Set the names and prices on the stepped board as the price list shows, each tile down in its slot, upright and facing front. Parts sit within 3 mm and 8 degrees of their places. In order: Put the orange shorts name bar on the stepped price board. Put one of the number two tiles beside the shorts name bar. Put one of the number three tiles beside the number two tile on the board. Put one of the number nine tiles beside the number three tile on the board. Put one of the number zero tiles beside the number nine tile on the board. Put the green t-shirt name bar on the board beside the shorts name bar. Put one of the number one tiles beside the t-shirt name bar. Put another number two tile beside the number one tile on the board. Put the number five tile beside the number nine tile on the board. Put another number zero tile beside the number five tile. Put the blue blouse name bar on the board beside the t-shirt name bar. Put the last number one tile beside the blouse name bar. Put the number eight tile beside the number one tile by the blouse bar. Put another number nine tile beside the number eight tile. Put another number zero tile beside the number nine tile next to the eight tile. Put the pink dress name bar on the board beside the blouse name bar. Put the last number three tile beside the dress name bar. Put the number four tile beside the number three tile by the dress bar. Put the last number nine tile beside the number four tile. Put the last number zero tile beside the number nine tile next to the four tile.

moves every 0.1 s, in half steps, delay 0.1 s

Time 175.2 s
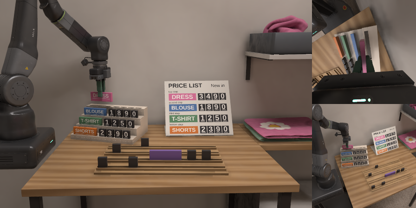C512 R435566606500600500535500594011e383442565

R495522512
R498514500502500502500
R500504498
hold
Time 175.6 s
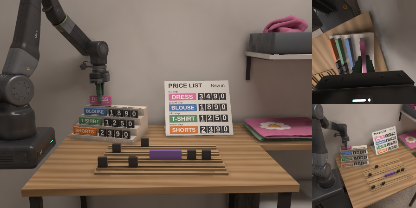C512 R434571610500600500529500596011e385444570

hold
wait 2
R500498496
hold
hold
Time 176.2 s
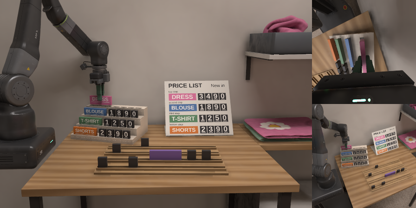C512 R434571610500600500529500596011e385444570

R500498498
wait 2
R498498498
R492500499
R492502501
R494506500
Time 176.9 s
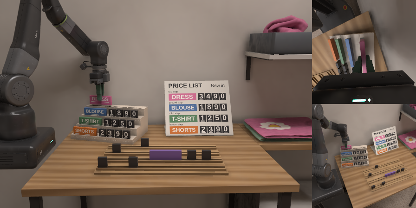C512 R433571610500600500530500596011e385444570

R498510498
R500510498
R500510498
R500510498
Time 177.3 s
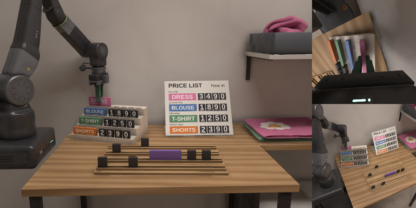C512 R433573610500600500529500596011e386445571

R500510498
R500506498
hold
hold
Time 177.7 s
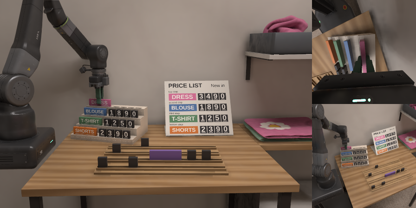C512 R433575610500600500529500596011e387445572

R498500498500500498513
hold
hold
R500500498
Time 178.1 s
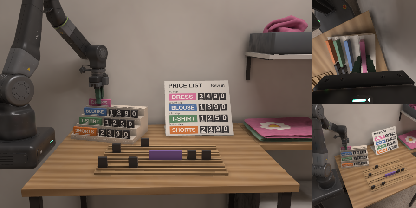C512 R433575610500600500529500596024e387445572

hold
hold
R500488498
R500468498
R501448486500506500500
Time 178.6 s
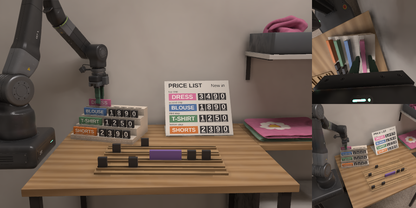C512 R433573610500600500529500596024e386445572

R505438461500516500500
R511446437502530500500
R513466419500544500500
R515482408500554500500
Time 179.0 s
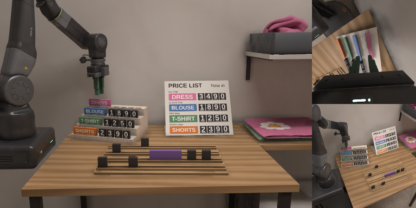C512 R434562601501600501545499589024e380441561

R516492406500562500500
R516500406500568500500
R516506406498568500500
R516510406498568500500
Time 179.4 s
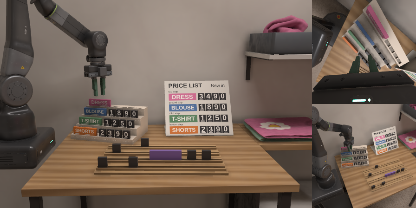C512 R437560583500600501577499564024e377439551

R516512406498568500500
R516514406500568500500
R516516406500568500500
R517518408498568500500
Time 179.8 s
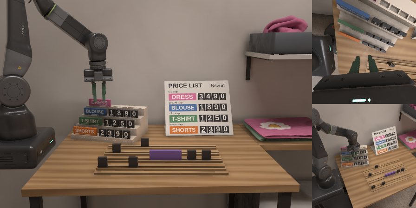C512 R441563561500600501599500513024e377439547

R517520408498568500500
R517522408498568500500
R517522408498568500500
R519524408498568500500
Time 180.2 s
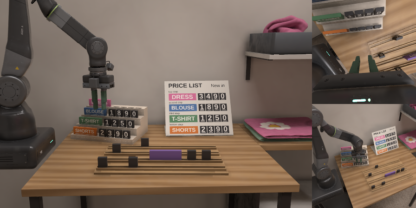C512 R445567541500600501593500463024e382439544

R517526408498568500500
R517528410498568500500
R517530410498568500500
R517532410498568498500
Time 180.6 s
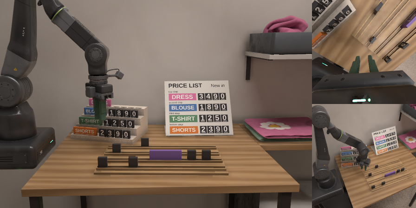C512 R448572524500600501568501426024e392441540

R515534412498570498500
R515536414498566500500
R515540414498558500500
R516542420500546500500
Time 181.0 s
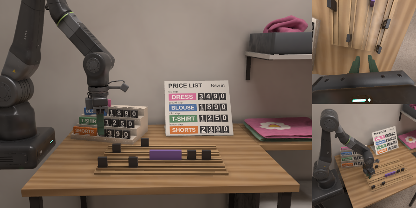C512 R452580503500600500518501402024e404445531

R512546431500534500500
R508544449498520500500
R506538471
R501526490
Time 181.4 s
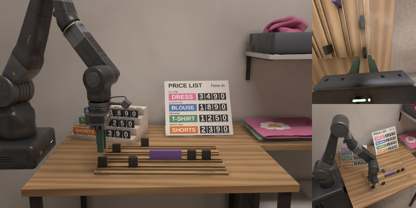C512 R454589491500600501497501400024e415452521

R500512498
hold
hold
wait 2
R498498504
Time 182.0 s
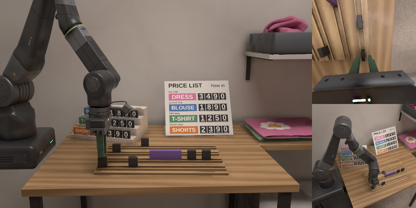C512 R454593489500600500497500400024e418454520

hold
hold
hold
R496518502
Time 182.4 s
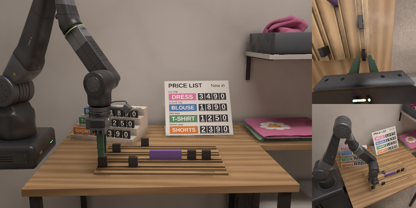C512 R454593490500600500497500400024e418454520

R496536502500502500500
R498534502
R500522502500500500476
R498510502
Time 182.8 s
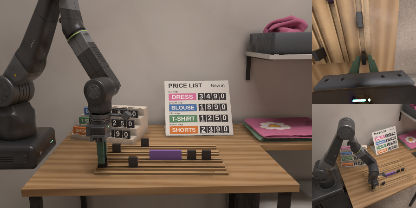C512 R454599490500600500496500400024e422457519

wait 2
R498498500
hold
R498496500
R498480500
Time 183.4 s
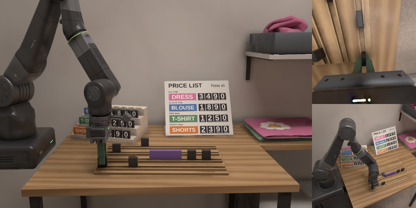C512 R454600490500600500496500400011e424458518

R498462504500498498500
R498446524500490498500
R498438544500478500500
R497444564500464502500
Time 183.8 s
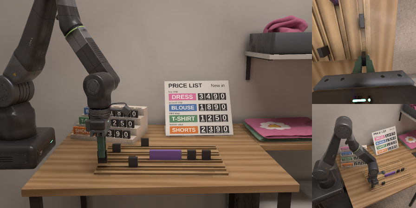C512 R454593492501600500499500400011e418454521

R498454574500450500500
R499462580500440500500
R499466582500434500500
R499470584502432500500
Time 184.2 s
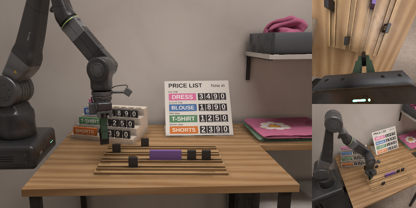C512 R454583504500600500528500404011e408447532

R499472584502432500500
R499474584500432500500
R497476585500432500500
R499476586502434500500
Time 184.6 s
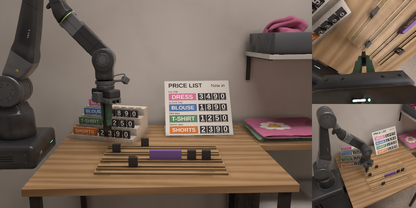C512 R454577523500600500571500430011e400444540

R499476586502434500500
R499478586500432500500
R499480586500432500500
R499482586502432502500
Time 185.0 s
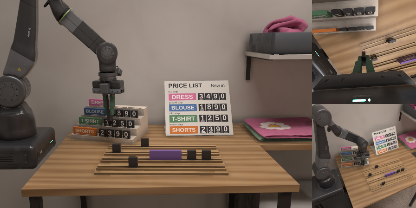C512 R454571544501600499598499480011e394442546

R501484586502432502500
R501484586502432500500
R499486586502434500500
R499486586500434500500
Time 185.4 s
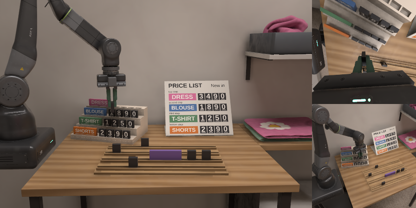C512 R454568560500600500597500524011e391442552

R499488586500432500500
R499490586502432500500
R499494586502434500500
R499498586502440500500
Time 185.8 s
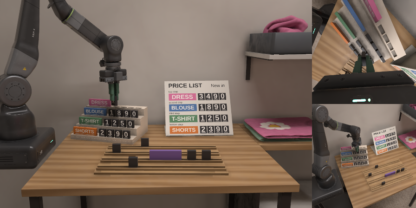C512 R454565581500600499568500573011e391443558

R499502586502448500500
R500512576500460500500
R499520560500474500500
R499524534502488500500
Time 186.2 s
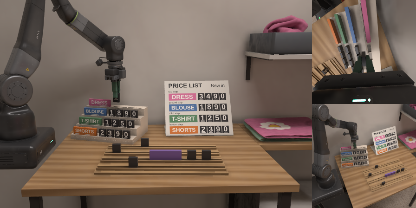C512 R454566600500600499535501594011e393445567

R499522512502496500500
R500512500
hold
R498500496
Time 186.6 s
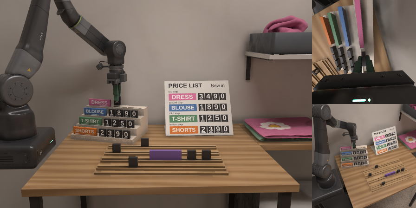C512 R454570604500600500529500596011e396447571

hold
hold
R496500500
R492502501
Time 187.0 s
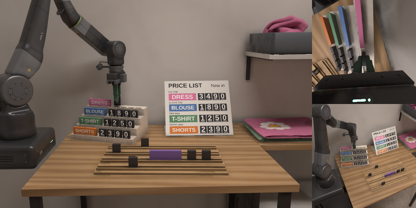C512 R454571604500600500529500596011e396447571

R492504499
R496508498
R498510498
R498510498
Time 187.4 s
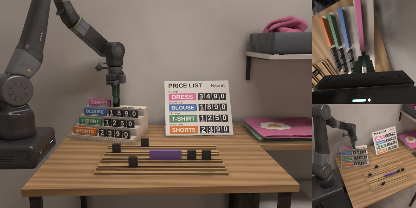C512 R453572605500600500529500596011e396448571

R500510498
R500512500
R500508500
hold
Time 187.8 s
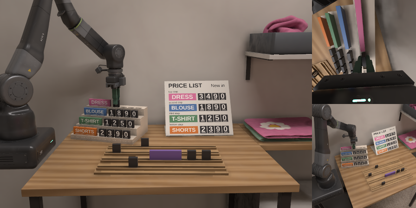C512 R453575604500600500529500596011e397448573

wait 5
R500498498500500500513
hold
hold
hold
hold
R498500498
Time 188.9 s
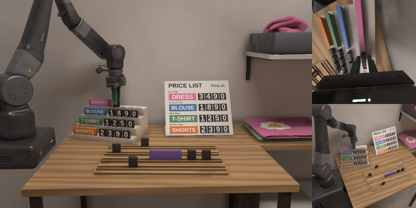C512 R453575604500600499529501596021e398449573

R498492498
R498472500
R505454492
R520448470
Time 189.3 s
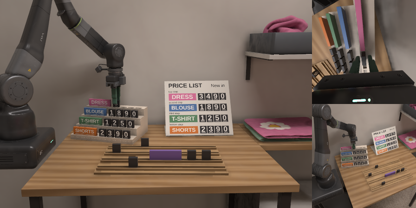C512 R453572604500600499529501596024e396448572

R534452451502504500500
R545466436502514500500
R550482430500526500500
R552492427498542500500
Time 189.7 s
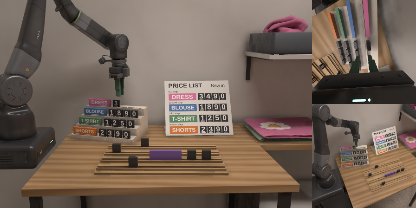C512 R460563595500600501534499594024e395445564

R552498427498554500500
R552500427500562500500
R552502427500566500500
R552504427500568498500
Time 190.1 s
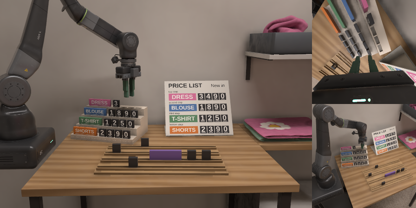C512 R470562582500600500561500579024e401446560

R550508430498568498500
R550508430498566500500
R550510430500566500500
R552512427500568498500
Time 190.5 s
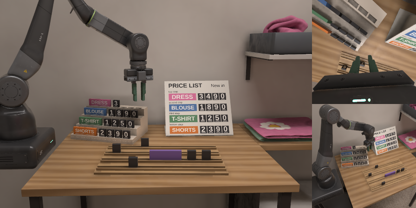C512 R481563567500600500592500539024e409449556

R552512427500568500500
R550514430500568500500
R550516430498566500500
R550516430498566498500
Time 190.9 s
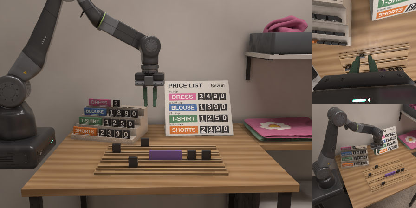C512 R494567549500600501598501482024e419453550

R551518432500568498500
R549520432500568500500
R549522432500568500500
R549524432500568498500
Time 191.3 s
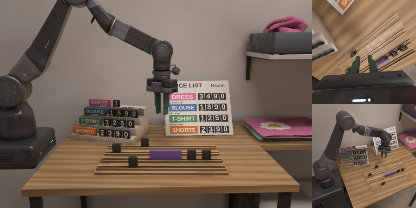C512 R506571534500600500577501437024e430460544

R549524432500566498500
R549528434500566500500
R549532434500566500500
R547536436500560500500
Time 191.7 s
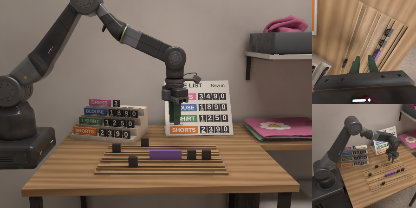C512 R517577519500600501537501407024e440469537

R543538440498548498500
R538546447498536498500
R529548460500522498500
R516542477500510500500
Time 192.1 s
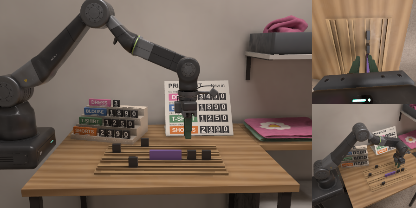C512 R526586506500600500500500400024e450480531

R505528494
R498514500
hold
hold
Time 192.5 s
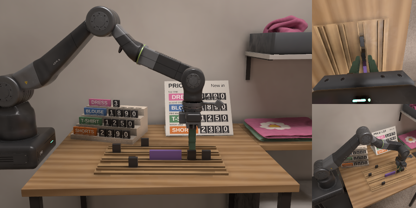C512 R529593503500600500496500400024e453486529

hold
R498516502
R498534502
R498534502
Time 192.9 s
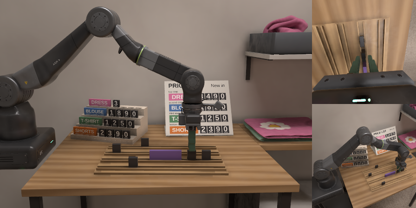C512 R529594503500600500496500400024e454486529

R498522500500500498476
R498510500
hold
hold
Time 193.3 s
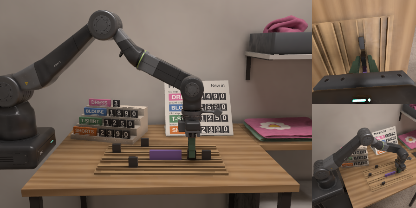C512 R529600503500600500496500400024e455489529

hold
hold
R498494500
R498480500
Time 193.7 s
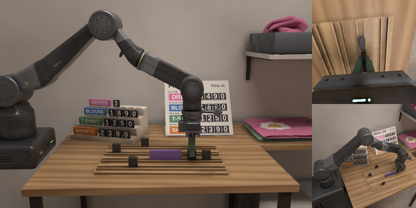C512 R529600503500600500496500400011e455489529

R496460504
R489442515
R478434530500498502500
R468436545500488502500
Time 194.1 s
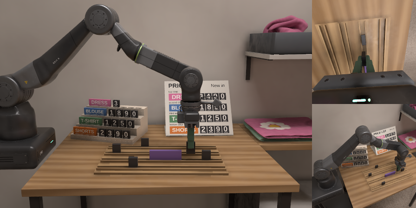C512 R527591505501600500496500400011e452484529

R461446557500478500500
R457456564500464500500
R455462566500450500500
R453466566500440500500
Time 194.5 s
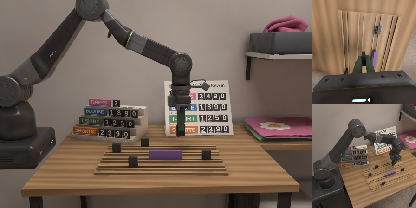C512 R519580518500600500517500401011e444473536

R453468566500434500500
R453470568500432502500
R453472568500432502500
R451474568500434500500
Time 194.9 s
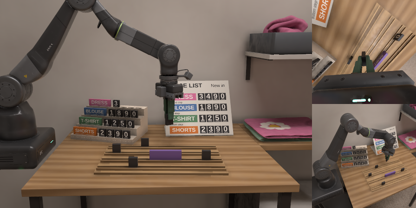C512 R509573532500600500562500421011e434463543

R451476568500434500500
R451476568500432500500
R452478570500432500500
R452480570500432500500
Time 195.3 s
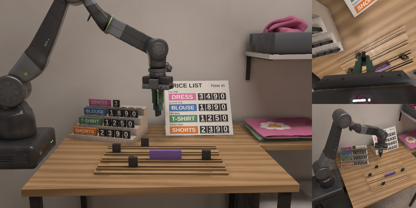C512 R499568547501600500592499462011e424457549

R451482568500432502500
R449484568500434502500
R450484570500434500500
R450486570502432500500
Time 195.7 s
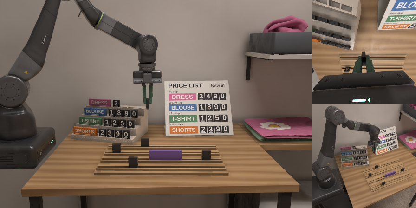C512 R489565562500600499599500511011e415452555

R452488570502432500500
R452490570500434500500
R450492570500434500500
R450494570500432502500
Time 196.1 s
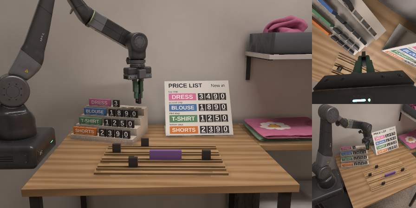C512 R479562578501600500581500558011e407449560

R452498570500434500500
R452504570500440500500
R451512566502446500500
R458524556502460502500
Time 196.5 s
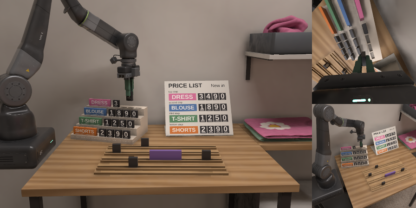C512 R468563594501600499545500589011e401447565

R467532543500474502500
R482532524500488500500
R493524509
R498512500502500500500
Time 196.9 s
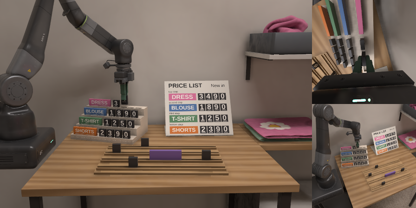C512 R463570602500600499529501596011e400449570

hold
hold
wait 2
R500500496
R500500494
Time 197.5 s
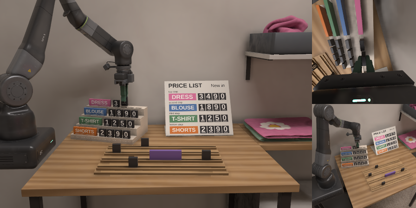C512 R463571602500600500529500596011e401449571

hold
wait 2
R496498498
R492500501
R490502501
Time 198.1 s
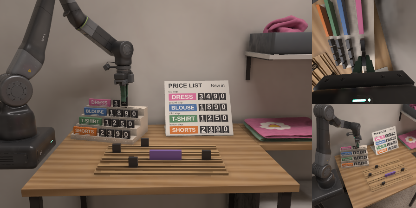C512 R463571601500600500529500596011e401449571

R494506500
R498510498
R498510498
R498510498
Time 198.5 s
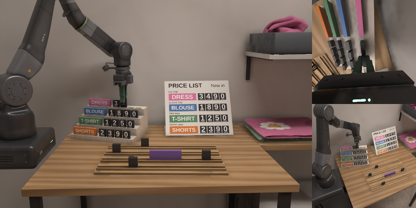C512 R462572601500600500529500596011e401450571

R498510500
R500510500
hold
hold
